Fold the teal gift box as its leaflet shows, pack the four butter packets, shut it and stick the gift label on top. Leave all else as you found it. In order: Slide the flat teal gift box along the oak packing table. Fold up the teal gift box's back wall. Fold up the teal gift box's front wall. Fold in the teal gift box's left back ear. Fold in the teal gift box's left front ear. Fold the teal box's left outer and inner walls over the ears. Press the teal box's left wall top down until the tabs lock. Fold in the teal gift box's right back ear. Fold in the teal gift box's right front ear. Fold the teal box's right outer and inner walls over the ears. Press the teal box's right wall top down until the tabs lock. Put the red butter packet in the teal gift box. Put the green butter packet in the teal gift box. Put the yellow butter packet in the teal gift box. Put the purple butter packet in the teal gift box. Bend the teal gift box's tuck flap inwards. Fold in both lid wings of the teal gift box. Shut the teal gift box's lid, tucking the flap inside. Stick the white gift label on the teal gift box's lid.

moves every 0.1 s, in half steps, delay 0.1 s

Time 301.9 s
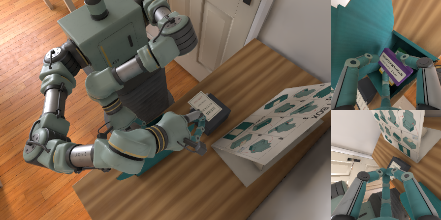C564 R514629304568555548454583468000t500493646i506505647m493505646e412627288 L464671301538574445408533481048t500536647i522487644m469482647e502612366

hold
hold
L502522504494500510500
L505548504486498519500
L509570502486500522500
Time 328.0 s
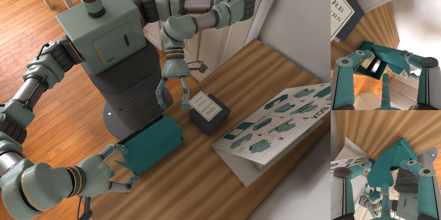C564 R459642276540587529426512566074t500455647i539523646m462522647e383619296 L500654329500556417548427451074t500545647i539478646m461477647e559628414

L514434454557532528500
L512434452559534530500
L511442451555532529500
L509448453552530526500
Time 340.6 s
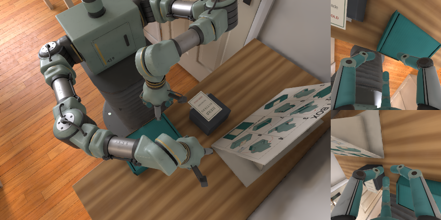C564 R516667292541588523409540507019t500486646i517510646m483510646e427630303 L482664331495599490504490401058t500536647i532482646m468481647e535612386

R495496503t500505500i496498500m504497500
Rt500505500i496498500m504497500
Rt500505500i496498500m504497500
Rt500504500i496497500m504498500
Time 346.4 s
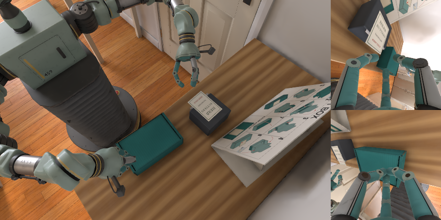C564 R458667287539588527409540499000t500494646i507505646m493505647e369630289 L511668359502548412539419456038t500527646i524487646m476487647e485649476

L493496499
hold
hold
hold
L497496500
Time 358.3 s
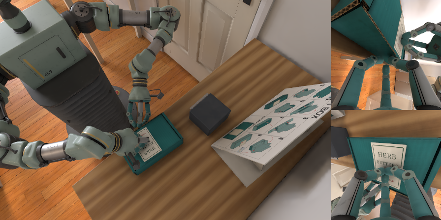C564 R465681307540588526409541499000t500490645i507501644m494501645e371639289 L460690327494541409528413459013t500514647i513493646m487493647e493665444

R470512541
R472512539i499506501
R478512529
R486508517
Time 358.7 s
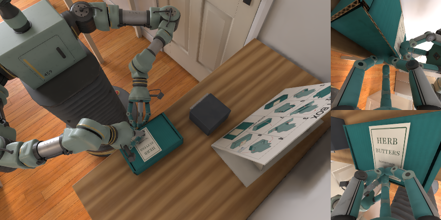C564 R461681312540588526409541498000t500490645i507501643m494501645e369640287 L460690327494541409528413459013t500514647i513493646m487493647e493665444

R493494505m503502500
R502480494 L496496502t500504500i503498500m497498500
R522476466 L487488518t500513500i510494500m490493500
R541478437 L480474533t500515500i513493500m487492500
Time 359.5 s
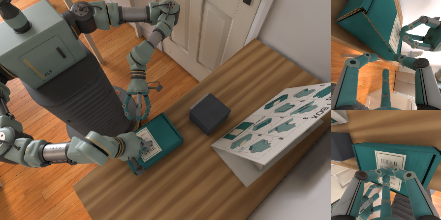C564 R470679300538588527408540498002t500491644i508506645m494504646e376637293 L460683333493543410529415457043t500530647i526486646m474485647e493661449

R510526479i501502501 L542420537512500508500
Rm501500500e512518508 L542416537512500508500e493436542
R498518496t500495501i507503503 L542418537513500509500
R500516497t500507496i497498496m513495492 L545420536512500510500
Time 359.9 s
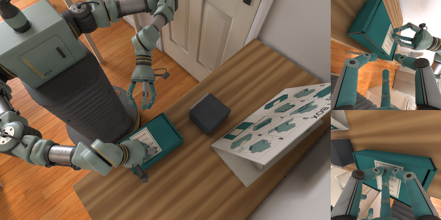C564 R472680296539588527409541498005t500485646i505507644m493503647e381637297 L467670339492549413533419451044t500530647i526485647m474485647e492650456

Rt500518489i485492486m525489480 L535438527509500508500
Rt500525484i479488479m531487471 L518462516
R497492503t500516489i485491486m525491479
R493470505t500510494i491495493m519494487
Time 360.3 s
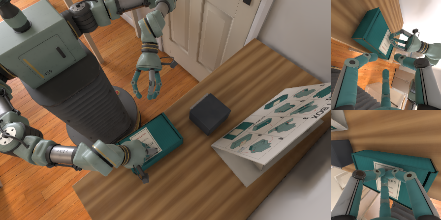C564 R472681296539588527409540498000t500491642i502505639m495499643e381638297 L473661344490553416536423447044t500530647i526485647m474485647e491644461

R468432512t500505496i496497496m514498490
R435396520t500495500i508504502m500506498
R404374526t500485503i519510506m486514503
R387368530t500484504i520511507m482515504
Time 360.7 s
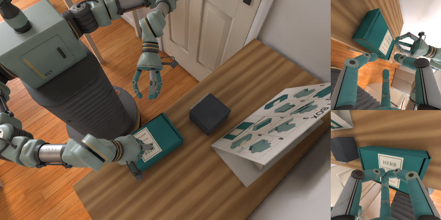C564 R467671298539588526409540499003t500488642i507508641m494502642e377633294 L473661344490553416536423447044t500530647i526485647m474485647e491644461

R379376530i514507505m485510504
R375386532t500496502i506501502
R398416526t500500501i501498501m498500501
R436452516i499498500m500499500
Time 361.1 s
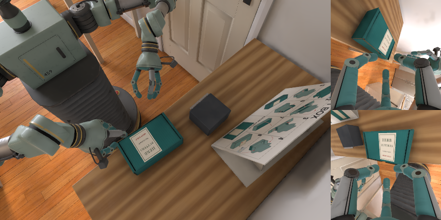C564 R448650303539588526409541499037t500474646i523516647m479514647e360622286 L473661344490553416536423447044t500530647i526485647m474485647e491644461

Rt500502500i498498500
Rm501499500
Ri499498500m501499500
Ri499499500m501499500
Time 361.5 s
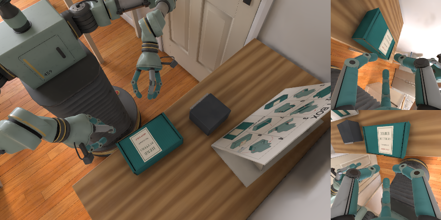C564 R443647304539588526409540499033t500476646i521513647m479513647e354619284 L473661344490553416536423447044t500530647i526485647m474485647e491644461

Ri499499500m501499500
hold
Rt500501500i499499500m500499500 L494496500
Ri499499500m500499500 L494496500
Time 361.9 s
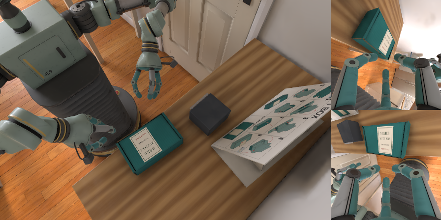C564 R443647304539588526409540499032t500476646i521512647m480512647e354619284 L473661344490553416536423447044t500530647i526485647m474485647e491644461

hold
hold
hold
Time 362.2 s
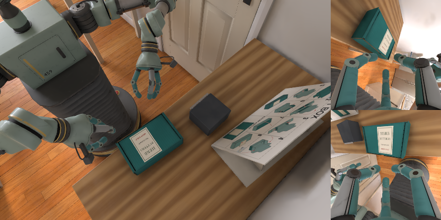C564 R443647304539588527409540499030t500477646i520512647m480512647e354619284 L472661344490553416536423447044t500530647i526485647m474485647e491644461

L497496500
done
